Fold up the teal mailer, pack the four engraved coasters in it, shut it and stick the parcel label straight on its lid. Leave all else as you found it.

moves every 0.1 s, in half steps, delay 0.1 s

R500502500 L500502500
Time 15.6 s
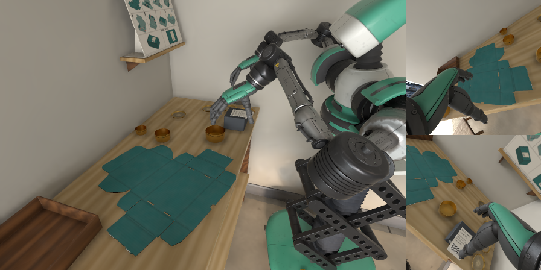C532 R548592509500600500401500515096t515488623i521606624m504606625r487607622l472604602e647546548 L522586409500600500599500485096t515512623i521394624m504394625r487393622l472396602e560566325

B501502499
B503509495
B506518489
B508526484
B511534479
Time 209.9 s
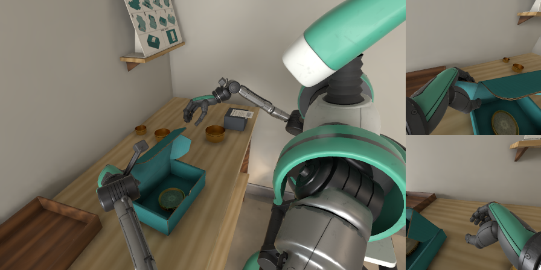C532 R486614457462576447411486544032t515523625i521570625m504570626r488570622l473573609e601621462 L445614371520576562589513456038t515476624i521422626m504423626r488416622l476428609e504592259

Li500489499m499490500r501487499
Li500491499m499490500r500487499
Lm500491499r499488498l509498498
Lm500494499r498493498l509498498
Lm500498499r497501499
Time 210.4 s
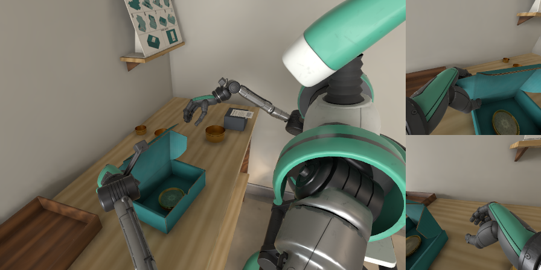C532 R486614457462576447411486544032t515523625i521570625m504570626r488570622l473573609e601621462 L445614371519576562589514456051t515476624i521410625m504410626r487399621l479425609e504592259

Lr498508501
Lr500513501
Lr502513501
Lr503512501
Lr503508501l509499498
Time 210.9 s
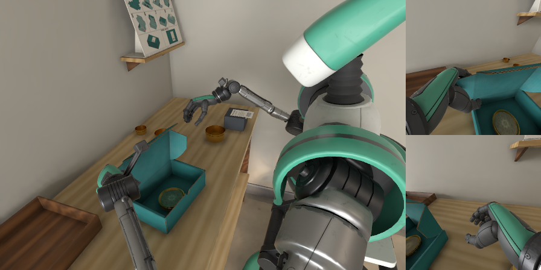C532 R486614457462576447411486544032t515523625i521570625m504570626r488570622l473573609e601621462 L445613371519576562589514456052t515476624i521409625m504409625r487411621l480425609e504592259

Lr503502502l510497498
Lr502498501
Lr501493500
Lr499490499l511497497
R513504486502500496500 Lr496490498l511497497
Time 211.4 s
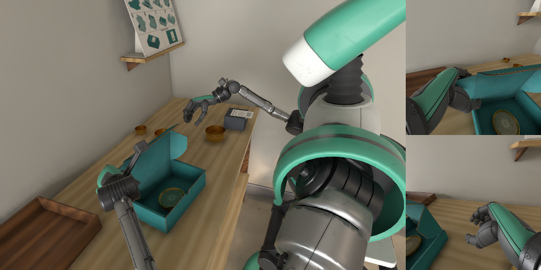C532 R486614457462576447411486544032t515523625i521570625m504570626r488570622l473573609e601621462 L445614371519576562589514456051t515476624i521409625m504409625r489407622l480424610e504592259

R537508456503504490500 Lr495495498
R556512431503506486500 Lr495502499l511498497
R565512422503506484500 Lr498508500l511498497
R560514422506508483500 Lr499507501
R547516421507508481500 Lr499504500l511498497
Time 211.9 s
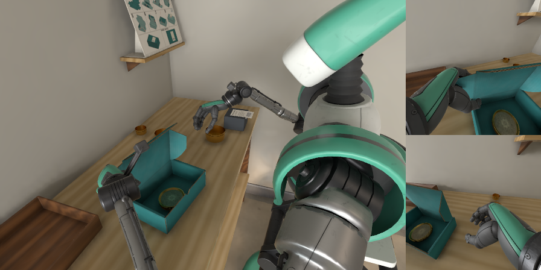C532 R499616442468581451412494548032t515523625i521570625m504570626r488570622l473573609e609621461 L445614371519576562589514456052t515476624i521409625m504409625r483404620l479421610e504592259

R525520417507506481500 Li500501501r499500500l511497497
R493526414511502487500 Lr500499500
R475530410513500491500
R477530406513498491500 Li501502500
R478532407513498491500 Ll511497497
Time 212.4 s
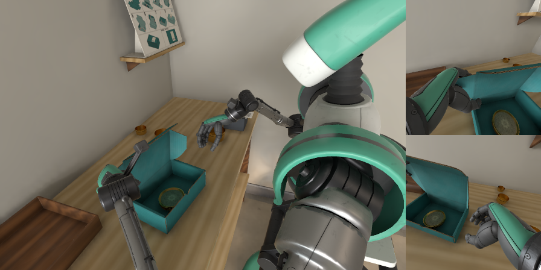C532 R500622419476589461414500551032t515523625i521570625m504570626r488570622l473573609e601624460 L445614371519576562589513456052t515476624i521409626m504409625r482405621l479420610e504592259

R470534410513500491500 Li500500499
R466540419512500493500
R469548436507500495500 Li499498499l511497497
R474558452504500497500 Li498499499
R480562468
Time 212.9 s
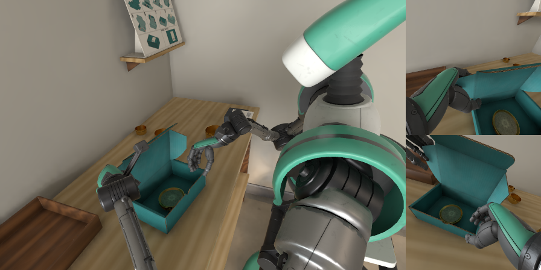C532 R493633398483594471414500551032t515523625i521570625m504570626r488570622l473573609e582630449 L445614371519576562589513456052t515476624i521408625m504409625r482404620l479420610e504592259

R486556478 Li499501500l511497497
R491544487 Li501501501r501500500
R495528493 Ll510497497
R499514497 Li502502502
Rl499500500 Li502503502l510496497
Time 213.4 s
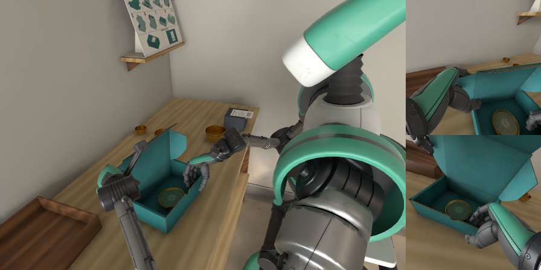C532 R490644394483594471414499551032t515523625i521570625m504570626r488570622l473573609e582632444 L445614371519576562589513456052t515476624i521408625m504409625r483404620l479420611e504592259

Ll510496497
Rl498499500 Li500504500
Li499501499l511496497
Rt500506500i500496500m500494500r500495500l499495500 Li498497498l511496497
Rl499495500 Li497496498l511496497
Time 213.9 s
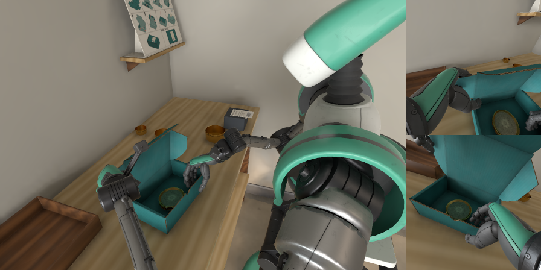C532 R490644394483594471414499550029t515524625i521569625m504569626r488569622l473572609e582632444 L445614371519576562589513456051t515476624i521410625m504409625r483404620l479419610e504592259

Rt500506500i500496500m500494500r500495500l499495500 Li497497498l511496498
Rt500505500i500496500m500494500r500495500l499495500 Li498499499l511497497
Rt500505500i500496500m500494500r500495500l499495500 Li500501501l511496497
Rt500505500i500496500m500494500r500495500l499495500 Li502502502l511496497
Rt500505500i500495500m500494500r500495500l499495500 Li502503502l511496497
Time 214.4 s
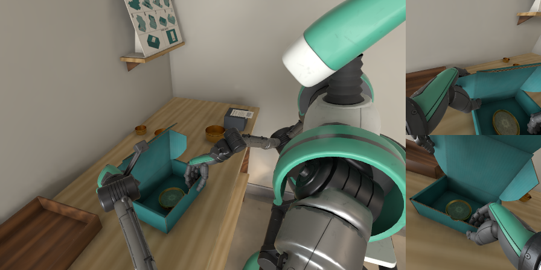C532 R490644394483594471414499550013t515533625i521563625m504559626r488561622l474565609e582632445 L445614371519576562589513456053t515476624i519407624m504409625r483403620l479419610e504592259

Rt500505500i500495500m500494500r500495500l499495500 Li503505502l511496498
Rt500501499i500495500m500494499r500495500l498495500 Li503507501l511496497
Ri500495500r500495500l498495500 Li502508500l511496497
Ri500495500r500495500l498495500 Li501505500l511495497
Ri500495500m500499500l499495500 Li498502499l511495497
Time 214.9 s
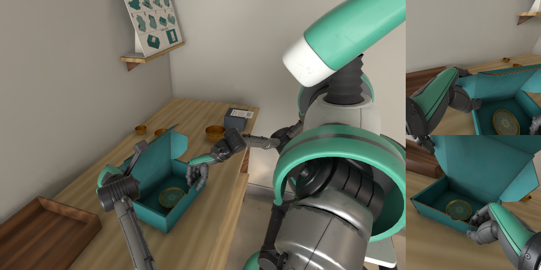C532 R490644394483594472413499550004t515534624i521555626m504551625r487554622l474559609e582632445 L445614371519576562589513456050t515476624i523413626m504409625r483404620l479419611e504592259

Rt500505499i500498499r500495500l499492500 Li496497499l510495497
Rt502517494i499494496m500496498 Li495493498l511496497
Rt503527489i499489494m501493496 Li495491499l511496497
Rt504529487i499488495m501492496r501494497 Li497493499r500501500l511496497
Rr502493497l497499500 Li500499501l511496497
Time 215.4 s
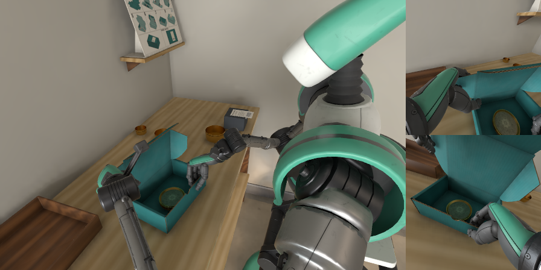C532 R490644393483594472413499550000t515537624i520550623m505550625r487550623l475551609e582632445 L445614371519576562589513456054t515476624i517405624m504409625r483403620l479418610e504592259

Ri499489495m500492496 Li505504502l511496497
Li506507502r500502501l511496497
Rr501494497 Li505510502l511496497
Li504513501l511496497
Li501510500l511495497
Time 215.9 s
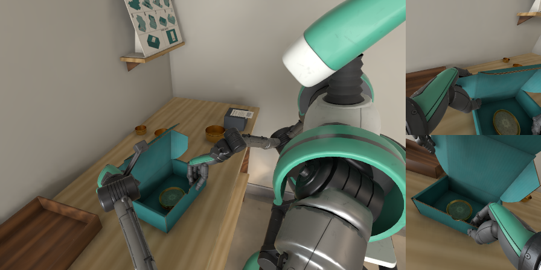C532 R490644393483594471413499550000t515537624i519550624m504550625r488550622l475550609e582632445 L445614371519576562589513456050t515476624i524413626m504409625r483404621l479419610e504592259

Li498504499r499500500l511495497
Li495497499l511495497
R504504506 Li495491498l511495497
R511502514 Li494488498r500501500l511496497
R516502521 Li495488498l511496497
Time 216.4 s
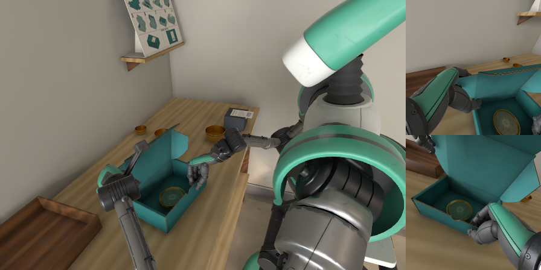C532 R491644394483594471413499550000t515537624i519550624m504550625r488550622l475550609e584632445 L445614371519576562589513456053t515476624i519407624m504409625r483404621l478417610e504592259

R519502525 Li498494500
R519502525 Li502502502m501502501r500502500l511496497
R519502525 Li504507502m501503501l511496497
R515502519 Li503507501m501504501r499503500l511498498
Lm500504500l511498498
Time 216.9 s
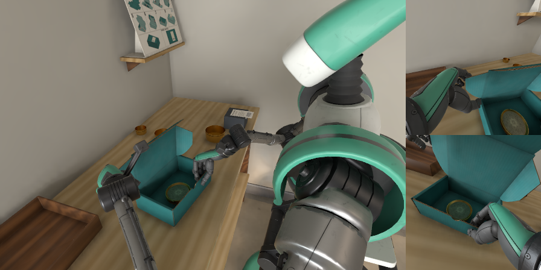C532 R495644400483594471413500550000t515537624i519550624m504550625r488550622l475550609e589631449 L445614371519576562589514456053t515476624i520406625m505409626r483405621l479415610e504592259

Li501502500m499503500l511499498
Lm498501499r500501500l511499498
Lm498498498l511499498
R504502506 L500500500501498498500t500502500i500505500m500500499r506507501l497498500
R509502518497498501500e515488520 L496500498501492494500i500510500r506513501l494505500
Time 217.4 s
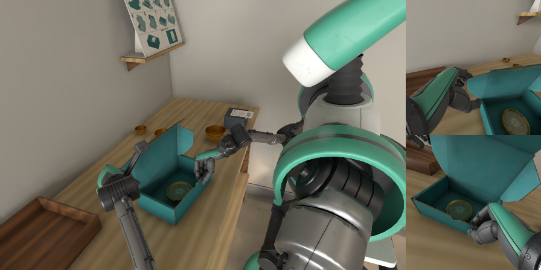C532 R496644401483594471413500550000t515537624i519550624m504550625r488550622l475550609e590631450 L445613371519575563589513457051t515476624i521410625m503410625r483407621l478415610e504592259

R515502525498494499500 L494498499502490492500t500502500i500512500m501501501r504514501l494506499
R516502526498492499500 L494498499503488490500t500502500i500499500r501505500l496500499
R516502526499494502500 L494498499501488489500t501494499i500499500m500502500l499495499
R516502526499494502500 L496498498501488489500t502482496i500505500m500506500r500499500l500497500
R512502521498494499500 L496498500503490490500t503472491i499514499m500509499r500501500
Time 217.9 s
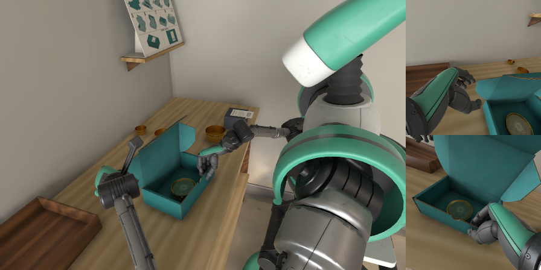C532 R500644407484594470410499544000t515538624i518550624m504550625r488549622l474550609e598626457 L443612370519573566594505467041t516471623i521418626m504413625r488417622l472416609e503592260

R506502510 L494500499503490490500t499507501i500502500m500503500r500505500l500505500
L494500499502490492500i500502500m500505500r500505500l500505500
R500502500 Li500502500m500509500r500505500l500505500
Lt500498500i500506500m500502500r500505500l500504500
Lt500502500i500501500m500501500r500501500l500502500
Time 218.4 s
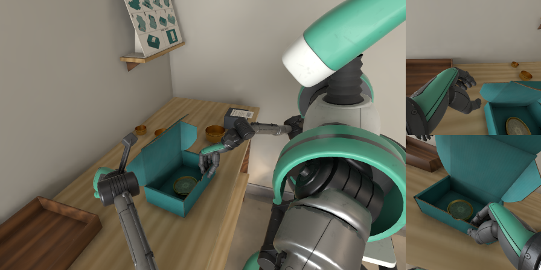C532 R501644409486594470410500543000t515538623i518550624m504550625r488549622l474550609e599625458 L442612370519571568596500473037t515477624i521426625m504424625r488423622l472422609e503593260

Li500501500m500504500r500503500l500503500
Rt503527487i501488494r501494497l498499500 L498504513500502500500t500499500i500505500m500505500r500505500l500505500
L494508544501506498500t500497500i500505500m500505500l500505500
L498512559501508498500i500505500m500505500r500505500l500505500e471532550
L508510548t500497500i500505500r500505500l500505500
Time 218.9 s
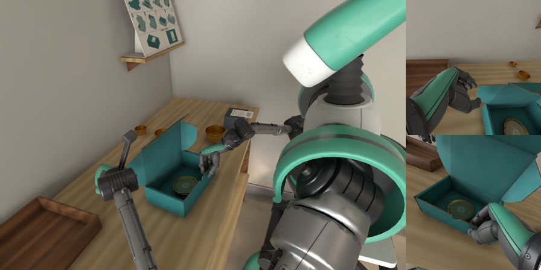C532 R501644409486594470409500542000t515538623i518550624m504550625r488549622l474549609e599625458 L442613378523570568595499469028t515474624i521432625m504429625r488430622l472429609e499598267

L514508527499500502500i500505500m500505500r500505500l500505500
L513506511499498502500t500497500i500505500m500505500r500505500l500505500
L505502504500496500500t500497500i500505500m500505500r500505500l500505500
Rt503527488l499500500 L502502501500494500500t500497500i500505500m500505500r500505500l500505500
L502502501500494500500t500497500i500506500m500505500r500505500l500505500
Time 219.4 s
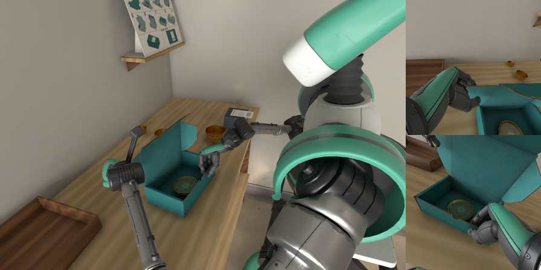C532 R501644409486594470409500542000t515538623i518550624m504550625r488549622l474549609e599625458 L444614382520571568596500471016t515470624i521440626m504437625r488438622l472437609e499599269

L502502501500492500500t500497500i500506500m500505500r500500499l501505500
L502502501500492500500t500496500i500506500m500505500r500499500l501505500
Rl500499500 L503502499500492500500t500496500i500506499m500505500l500505500
L504502497500490500500t500496500m500501500l500505500
L510504494500488500500t500496500i500502500m500499500
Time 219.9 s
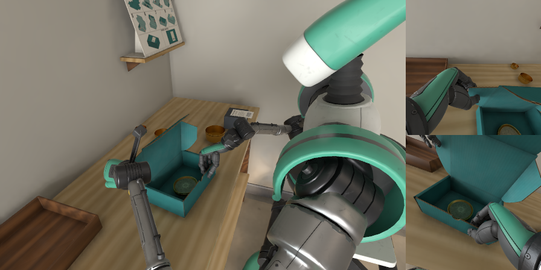C532 R501644409486594470409500543000t515538624i518550624m504550625r488549622l474549609e599625458 L444614382516571569597500477004t515465624i521448625m504443626r488438622l472444609e499600269

L515504492500486500500t500496500i500499500
L518504495500484500500t500492497i500505498m500505498r500502499l500503500
L519504498500480500500t501485494i499510495m500508497r500503499
L522504500500478500500t502480491i499514494m500510496r500504499
L526504502500478500500t503478490i499515493
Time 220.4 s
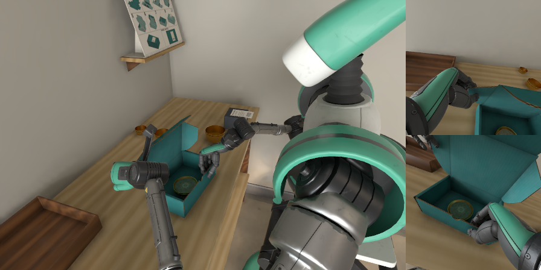C532 R501644409486594469409500543000t515538624i518550624m504550625r488549622l474549609e599625458 L448614380505571571600500493000t515461623i521449625m504443625r487439621l472449609e501601267

L530504503500476500500t504476488i498516492m501508496r500503499
Rt502527487m500493496l501500499 L533504505500472500500t504475488i495516492m501508496
Rt502527488r500495497l499500500 L533502510500470500500r501503499
L531502513500470500500i496517491
Rm501494497r501496498l499500500 L530502517498472499500
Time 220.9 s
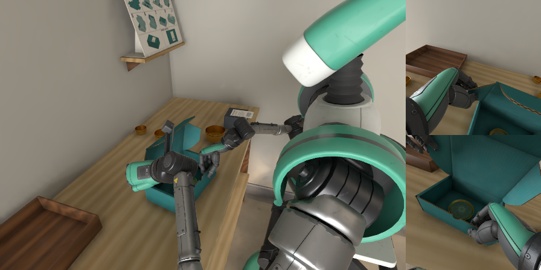C532 R501644409486594469410500543000t514538624i518550624m503550625r487549621l473549609e599625459 L455615381484570569598501522000t514459623i522448625m504445625r488442621l472449609e502609274

L531504519499472497500e485530557
L530504521500474500500e488528561
L527504522500476500500e491528564
L522504524498480499500t507476489i500521491m501505498
L516502521498486499500
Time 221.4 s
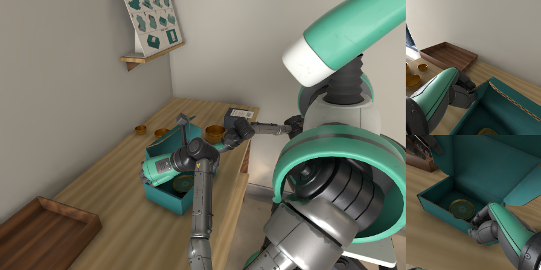C532 R501644409486594469410500543000t514538624i518551624m503550625r488549622l473548609e599625459 L459615385469570564590500544000t514460623i519446625m504447624r488444620l472449609e500616285

L512502512i500522490m500503499
L508502506
L505504503499502497500
hold
R499504497 L503504504498506499500t502486495i500513495m500501500
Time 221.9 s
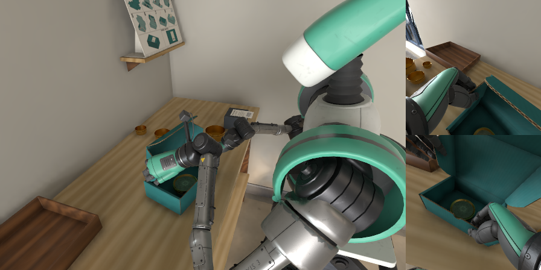C532 R501644409486594470410500543000t514538624i518551624m503550625r488548621l473548609e599625459 L460615386465570562587500549000t516460623i520446626m504447624r488444620l472449609e499618292

R499506497 L496506505498512499500t500499500i500501500m501500500
R501508498 L491508505498520499500t500501500i500499500m500499500r500499500l500499500
R502510496 L493504505501524498500t500501500i500499500m500498500r500498500l500498500
R500512496 L497504505501524498500t500502499i500499499m500497500r500497500l500497500
L497504505500524500500t500503500i500499499m500497500r500497500l500496500
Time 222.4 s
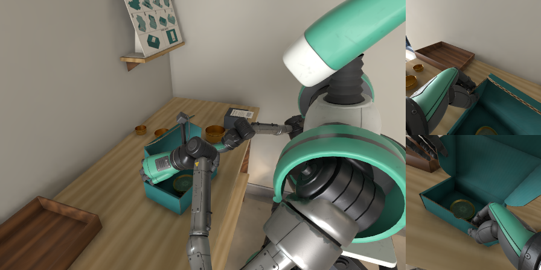C532 R501644409485594470410499543000t514539623i518551624m503550625r488548621l473548609e599625459 L459615387476570567594500534003t516462624i520441627m504445624r488442620l472447609e500616286

L497504505498526499500t499508500i500492498m500492500r500491501l499490500
Rt502526488i502486494r500498499 L494502504498530499500t499514501i500486498m500487501r500489501l499484500e497474465
L496504498500532500500t499511501i501486498r499488501l500488500
Ri499489496 L505506489502532501500m500493501r499494501l500491500
R500510496t501527487i495497499 L513506486501532498500m500497500r499499500l501495500
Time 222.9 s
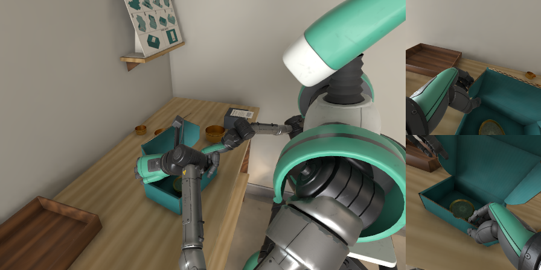C532 R501644410485594470410500543000t516538624i527551624m503549624r488548621l474548609e599625459 L460615388493571570599500510031t515475624i520426624m504432625r488429621l472432609e500611278

Ri495495498 L512504493501532498500t500501500i501500500
Rt502526488i498489495 L508502502500532500500i501503500
Rt502525488i498487494 L506502505500530500500i501506500
L508502506500528500500i501508500e494474486
L508502506500524500500i501510500
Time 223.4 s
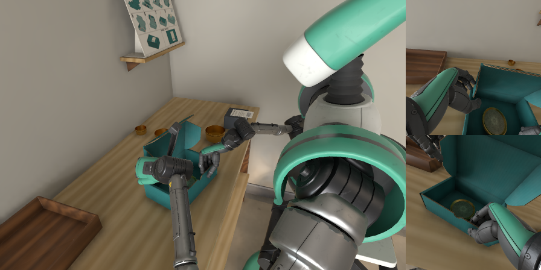C532 R501644409485594469410500543000t515539623i521552625m503550625r487549621l473548609e599625459 L463616387513571569598500482035t515476624i521422625m504430625r487429621l472428609e502604269

L508500506500518500500i500510500
L507502508500516500500i500508500
Rt502524489i499486494 L505502507500514500500
L504502506501508498500
L502502505501504498500
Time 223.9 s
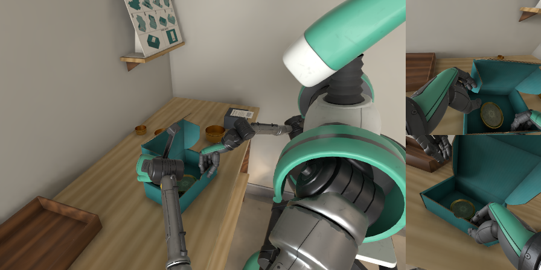C532 R501644409485594469410499543000t515539623i520552625m503550625r487549621l473548609e599625459 L465616388524571566594500467029t515476624i521434625m504430625r487429621l472428609e500600267

Li500499500
hold
R501510498 Li500498500
hold
L491504496499506502500i500498501
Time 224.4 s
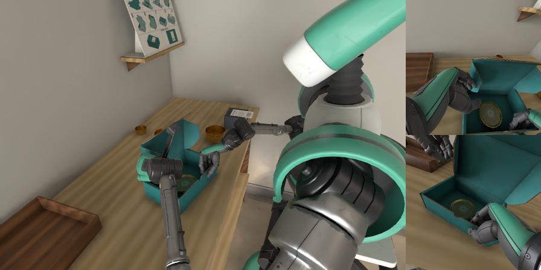C532 R501644409485594469410499543000t515539623i520552625m503550625r487549621l473548609e599625459 L466615389525571566594499466029t515476624i521433625m504430625r487429621l472428609e500601268

Rt501524489i500485493m501493496r500498499 L473504487497520501500i500497501
L456502476496528503500
Ri498487494 L448500466496530507500
Ri496491496 L450500447497522510500i500498500
Ri497489495 L457500424498504513500
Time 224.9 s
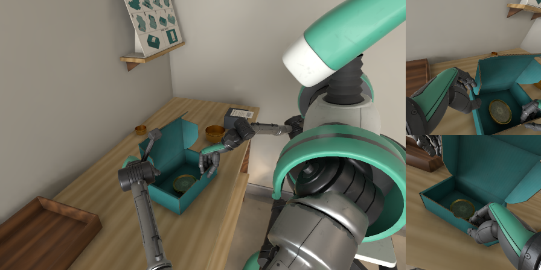C532 R501644409485594469410500543000t515539623i522552625m503550624r487548621l473548609e599625458 L457616382534574559585502448031t515476624i521430626m504430625r487429621l472428609e499597267

R501508498i499486493m502493497 L460496427500490513500
R501504498500498500500 L457490461504484515500i500501500
R499502497500494500500i497487494 L461490492505486513500
R498500499500494500500 L479496501503492508500
R500498500500494500500t500521491i498488495r501499500
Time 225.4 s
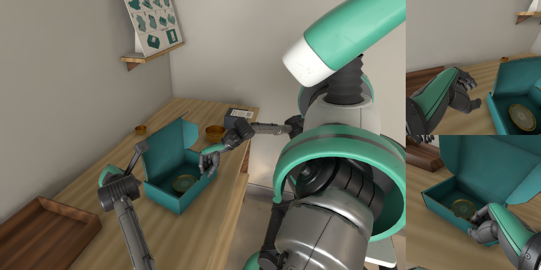C532 R501644409486594469408500540000t515539623i520553625m504550625r487548621l473548609e599624459 L445614371520576562589514456031t515476624i521430625m504430625r487429621l472428609e503590259

R500498500500492500500i499486494
Rt500516494i500488495m500494497
R500500500500496500500t500520492i499486494m500493497
Rt501523490i499484493m500493496r500498499
Rt501524489m501493496r501497498
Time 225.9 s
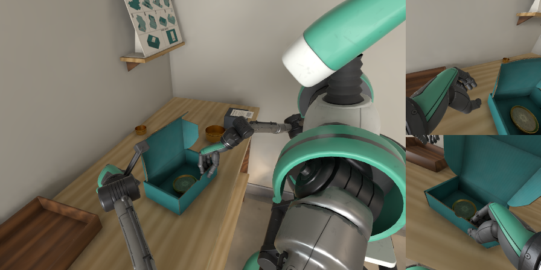C532 R501644409488594469407500536000t515539624i520553625m504550625r488548621l473548609e599624460 L445614371519576562589514456031t515476624i521430625m504430625r487429621l472428609e504590258

Rt501526488i500481491m501491496
Ri503479490
Ri501481491r500499499
R498500504i499483492m502493496 L500502500
R496500509500502500500
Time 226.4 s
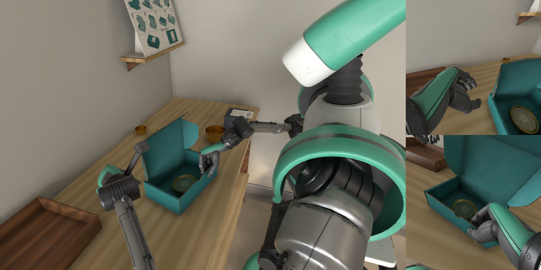C532 R501644409488594469407500536000t515539624i521552625m502549625r488547620l473548609e599623460 L445614371519576562589514456031t515476624i521430625m504430625r487429621l472428609e504590259

R492500516500506500500
R491502518500506500500
R491502518500506500500i500482491m501491495r500499500
R492502516500506500500
R493502514500506500500i500484492
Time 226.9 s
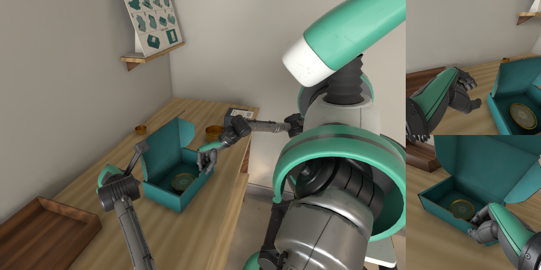C532 R498644413486594469409500541000t515538624i521551625m504550625r487549621l473548609e599623460 L445614371519576562589514456031t515476624i521430625m504430625r487429621l472428609e504590259

Ri498486493r501497499
hold
Ri501483491
Ri502482491
Rt500515494i501489495m501495497r500498499
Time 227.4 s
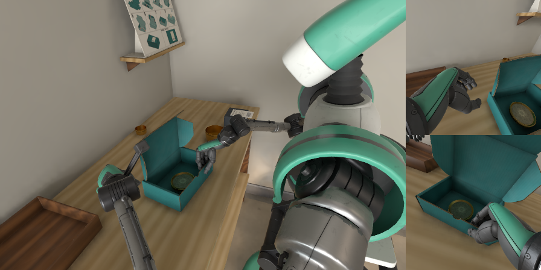C532 R498644414486594470409500542000t514538624i520551624m504550625r488549622l473549609e599623460 L445614371519576562589514456031t515476624i521430625m504430625r487429621l472428609e504590259

Rt499502499i496498499m500499500r499500500
Rt499500500i497501500m500501500r500501500l499501500
Rt500499500i499502500m500502500r500502500l499502500
Rt500499500i499502500m500503500r501503500l500503500
Rt500498500i499503500m500503500r500503500
Rt500493500i500509501m500511500r500508499l499513501
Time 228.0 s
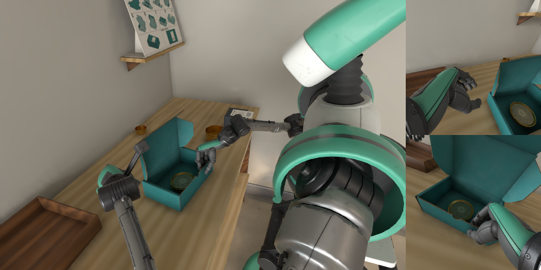C532 R498644414485594469409500542003t514535624i517553624m504553626r488551622l473551609e599623460 L445614371519576562589514456031t515476624i521430625m504430625r487429621l472428609e504590259

Rt500488500i500514501m500515500r500513500l499519500
Rt501490500i502513501m500511500r500516500l499515500
Ri503509500m500508500r500511501l500509500
Ri503504500r500506500l500505500
hold
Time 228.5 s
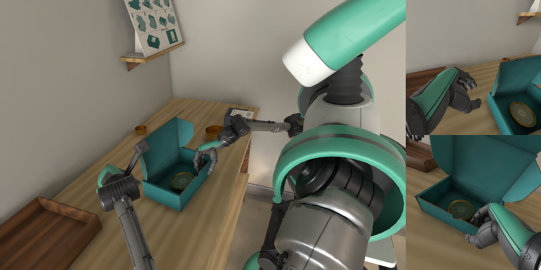C532 R498644414485594469409500542029t515524624i518568625m504567626r488568621l472569609e599623460 L445614371519576562589514456031t515476624i521430625m504430625r487429621l472428609e504590259

Ri501500500
Ri501500500
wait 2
R500500500
R502498501
R507480508500502500500
